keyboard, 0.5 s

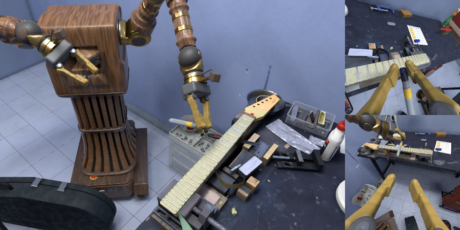R -255 459 695, 81 51 -30, -48 28 -83, 32. L 94 536 562, 18 58 -80, -64 -55 -54, 14. Camera 731, 0 67 75, 100 -1 0

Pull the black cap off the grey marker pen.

R> d38 f46 s48 i18 e6 l1 L> a110 f11 s20 i2 e9 j14 x14
